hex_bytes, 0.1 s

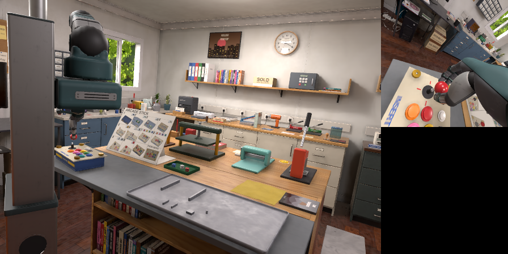R -596 322 1311, 1 100 0, -46 1 89, 26, tips 15 25 124, 24 65 125, 6 67 125. Base. Camera 452, 1 16 99, 100 -9 0

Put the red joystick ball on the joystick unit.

80B806808800800800E17800800800800800800800800800800800800
